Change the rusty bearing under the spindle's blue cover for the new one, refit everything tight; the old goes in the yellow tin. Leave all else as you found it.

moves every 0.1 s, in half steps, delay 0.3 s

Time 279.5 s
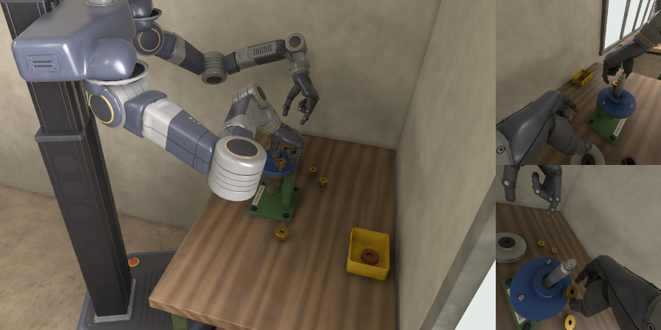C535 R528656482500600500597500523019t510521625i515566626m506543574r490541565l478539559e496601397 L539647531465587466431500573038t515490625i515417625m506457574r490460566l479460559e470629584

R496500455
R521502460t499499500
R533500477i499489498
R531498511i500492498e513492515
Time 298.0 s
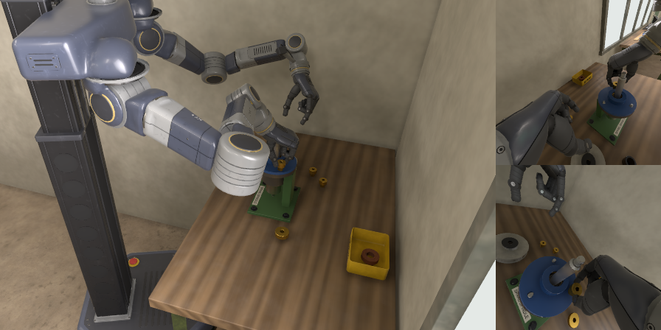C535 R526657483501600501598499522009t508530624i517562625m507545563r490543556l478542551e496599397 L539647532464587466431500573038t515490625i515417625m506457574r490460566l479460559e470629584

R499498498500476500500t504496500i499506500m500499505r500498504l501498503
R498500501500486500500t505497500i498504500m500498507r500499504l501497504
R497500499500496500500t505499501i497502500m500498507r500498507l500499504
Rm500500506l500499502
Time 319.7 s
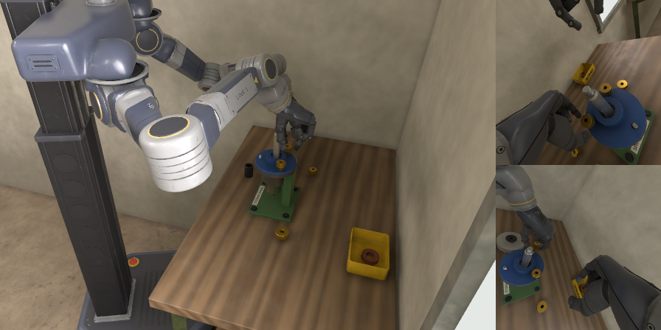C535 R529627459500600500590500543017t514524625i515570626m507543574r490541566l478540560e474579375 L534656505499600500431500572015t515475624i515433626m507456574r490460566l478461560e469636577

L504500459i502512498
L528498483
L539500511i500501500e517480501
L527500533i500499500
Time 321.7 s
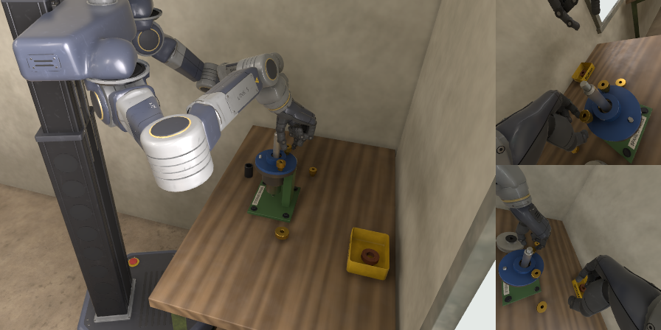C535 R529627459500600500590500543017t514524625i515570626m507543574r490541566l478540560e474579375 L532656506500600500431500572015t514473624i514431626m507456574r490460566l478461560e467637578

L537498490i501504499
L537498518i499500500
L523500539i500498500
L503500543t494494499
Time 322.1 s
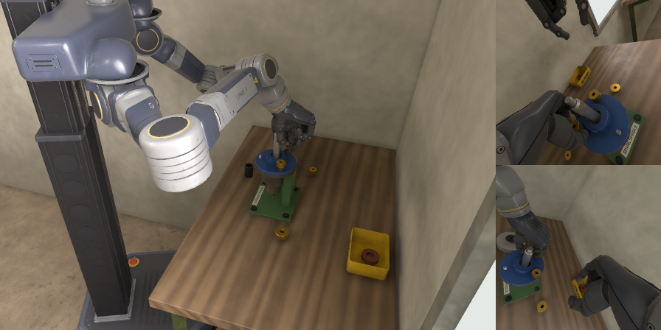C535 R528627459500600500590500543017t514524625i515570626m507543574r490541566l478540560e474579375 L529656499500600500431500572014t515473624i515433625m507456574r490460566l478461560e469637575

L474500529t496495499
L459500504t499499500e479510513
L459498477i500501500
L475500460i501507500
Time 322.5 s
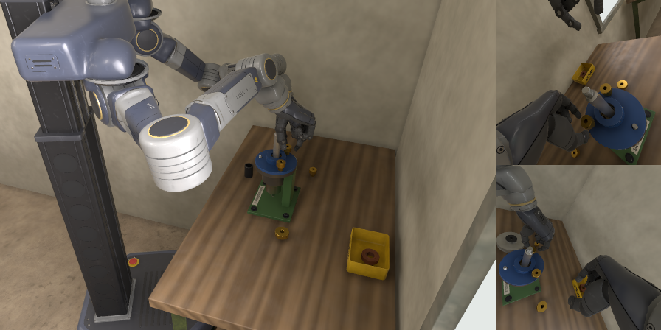C535 R529627459500600500590500543017t514524625i515570626m507543574r490541566l478540560e474579375 L534656505499600500431500572015t516475625i515433625m507456574r490460566l478461560e469636576

L501500458i502512499
L527498479i501509499
L540500508i500502500
L529500531i500499500
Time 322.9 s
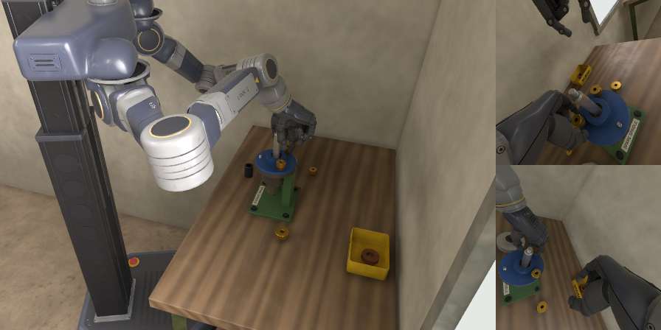C535 R529627459500600500590500543017t514524625i515570626m507543574r490541566l478540560e474579375 L528656502500600500431500572017t514474625i515428626m507456574r490460566l478461560e467638576

L510500545t495495499
L486500536t495493498i500498500
L461498515t499497499
L458498488t500499500
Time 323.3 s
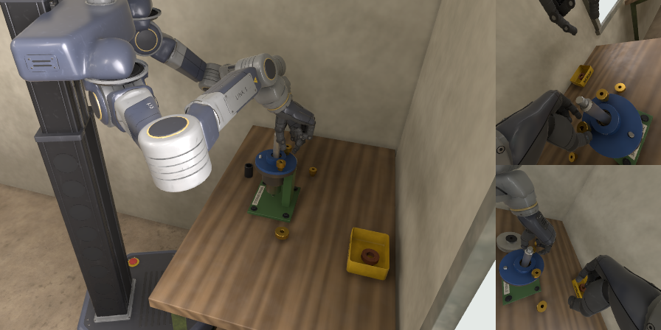C535 R528627459500600500590500543017t514524625i515570626m507543574r490541566l478540560e474579375 L534656501499600500431499572019t519479626i515434625m507456574r490460566l478461560e471636575

L467500462t501501500
L488500456i502511499e522490485
L519498469t500501500i501511498
L537498497i500503499
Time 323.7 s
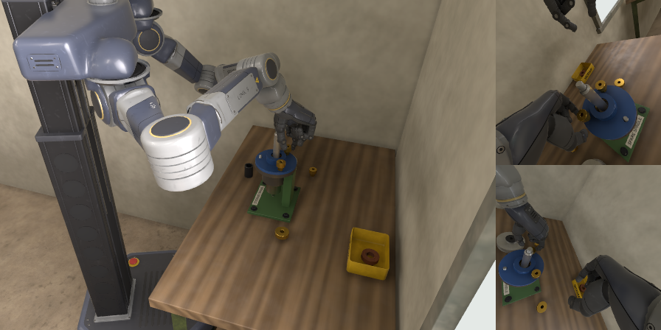C535 R529627460499600500590501543017t514524625i515570626m507543574r490541566l478540560e474579375 L530656506500600500430501572018t514473624i513424626m507456574r490460566l478461560e466639577

L535500525i500499500
L527500531
Lt494494499
Lt496493499
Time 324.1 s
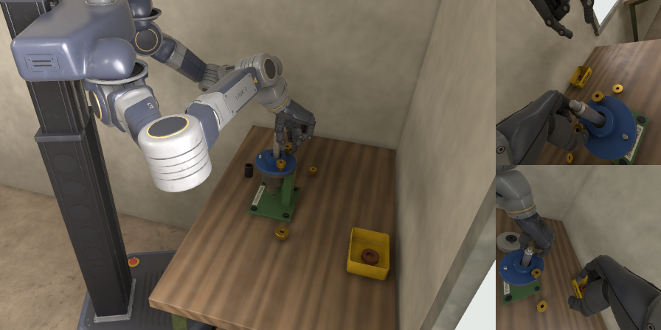C535 R528627459500600500591500543017t514524625i515570626m507543574r490541566l478540560e474579375 L532656499499600500431499572015t518476625i515435625m507456574r490460566l478461560e471636574

Lt499497500
hold
Lt501499500
L495500506
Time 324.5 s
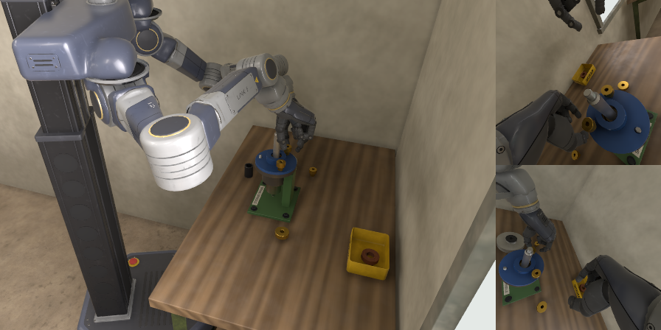C535 R529627459500600500590500543017t514524625i515570626m507543574r490541566l478540560e474579375 L536656503499600500431500572015t514474624i515433625m507456574r490460566l478461560e471635575

L485500519t502499500
L472500525
L461498508t501500500
L460498485t500501500
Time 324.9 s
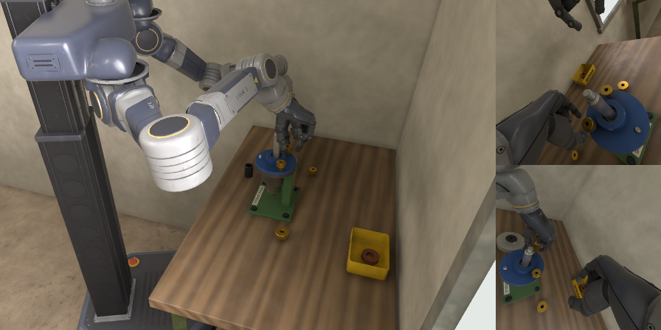C535 R529627459500600500590500543017t514524625i515570626m507543574r490541566l478540560e474579375 L535656503500600500431500572014t514473624i515433625m507456574r490460566l478461560e470635575

L471500463
L492500456i502512499
L521498474i501511499e529482487
L539500498i500503500e524478497
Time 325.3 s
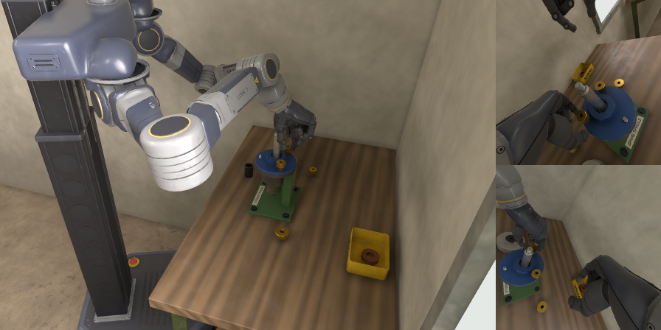C535 R529627459500600500590500543017t514524625i515570626m507543574r490541566l478540560e474579375 L530656505500600500430501572019t515473624i513423626m507456574r490460566l478461560e466639577

L531502526i500499500
L518500543
L492500540t495493499
L465500522
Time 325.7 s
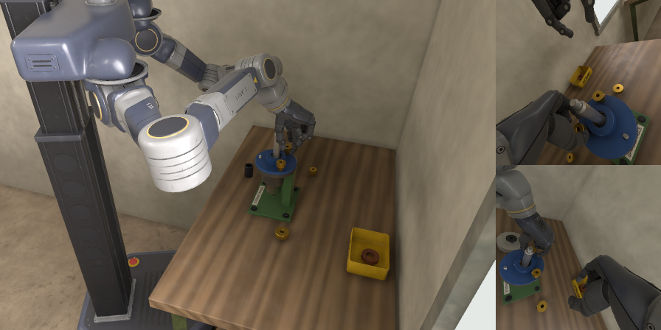C535 R528627459500600500590500543017t514524625i515570626m507543574r490541566l478540560e474579375 L532656499499600500431499572017t518477625i515435625m507456574r490460566l478461560e471636574

L458498492t500499500
L465498469
L484500455i501509499
L509500463i502512499
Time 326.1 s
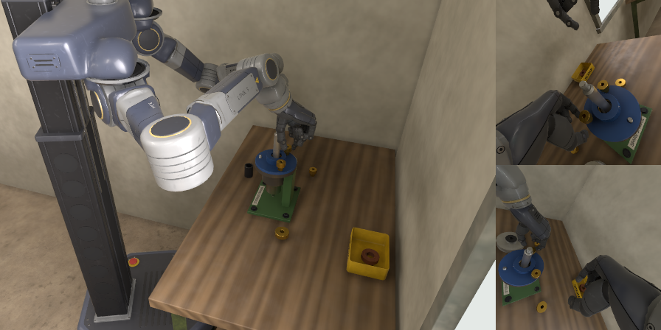C535 R529627459499600500590501543017t514524625i515570626m507543574r490541566l478540560e474579375 L532656506500600500431500572015t515473624i515430626m507456574r490460566l478461560e466637578

L532498490i500505499
L539500517i500501500
L522500537i500498500
L502500546t493495499
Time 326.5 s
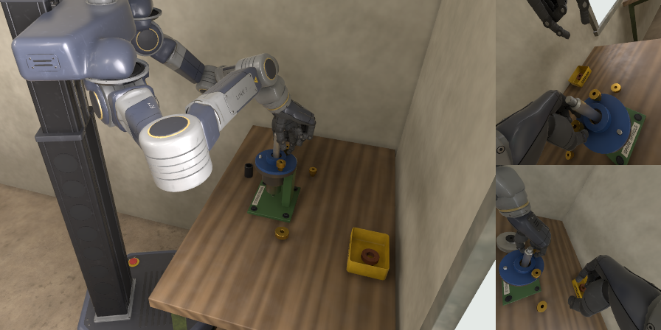C535 R528627459500600500590500543017t514524625i515570626m507543574r490541566l478540560e474579375 L529656499500600500431500572014t515473624i515433625m507456574r490460566l478461560e469637574

L476500529t495494498e476510522
L459500504t499498499
L462498479t501500500
L472500458
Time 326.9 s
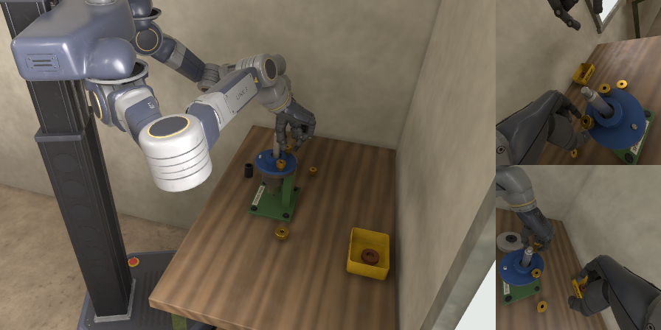C535 R529627459500600500590500543017t514524625i515570626m507543574r490541566l478540560e474579375 L534656505499600500431500572015t516475625i515433625m507456574r490460566l478461560e469637576

L500500460i502512499
L527498479i501508499
L538500507i500502500
L531500530i500499500
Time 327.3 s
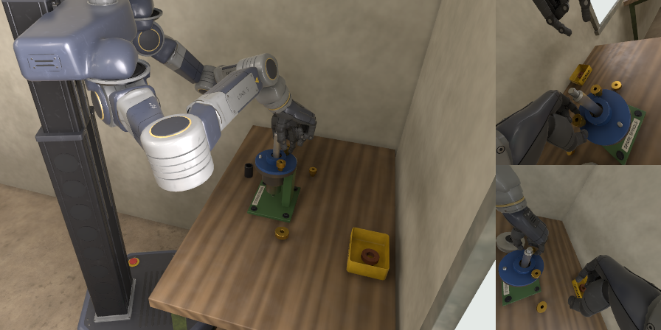C535 R529627459500600500590500543017t514524625i515570626m507543574r490541566l478540560e474579375 L528657502500600500431500572016t515473624i515428626m507456574r490460566l478461560e467638576

L509500543t495496499
L485500538t494493499
L464500513t498497500
L458498488t500499500e487508504
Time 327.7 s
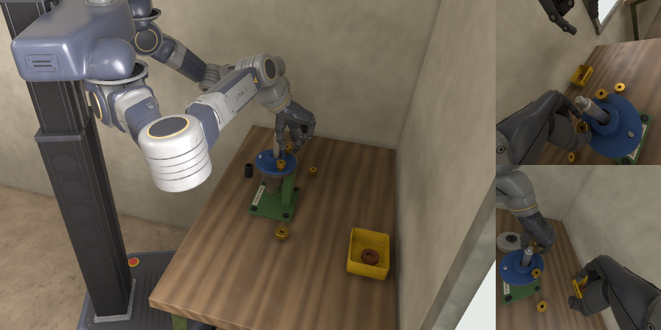C535 R528627459500600500590500543017t514524625i515570626m507543574r490541566l478540560e474579375 L534656502499600500431499572019t520479625i515434625m507456574r490460566l478461560e470636575

L468498464t500501500e506498492
L487500454i502510499
L518500471t500501500i501511499
L537500497i500503499
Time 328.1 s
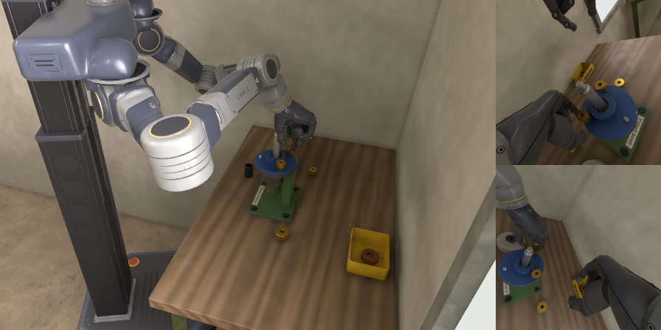C535 R529627460499600500590501543017t514524625i515570626m507543574r490541566l478540560e474579375 L530656505500600500430501572018t514473624i513424626m507456574r490460566l478461560e466638577

L533500523i499500500
L521500541i500498500
L496500541t495494499
L467498523
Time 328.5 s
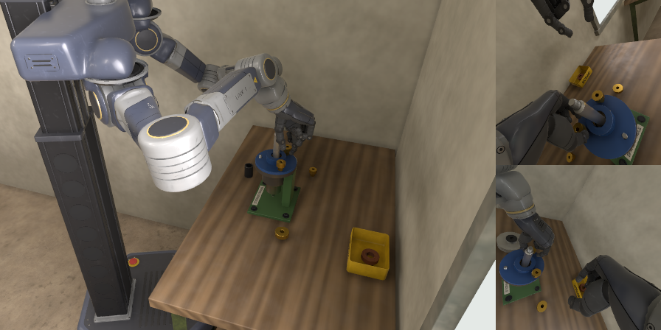C535 R528627459500600500590500543017t514524625i515570626m507543574r490541566l478540560e474579375 L532657499499600500431499572016t517477625i515435625m507456574r490460566l478461560e470636574

L457498497t500499500
L462498472i500502500
L480500458i501508499e519494486
L507500462i502512499
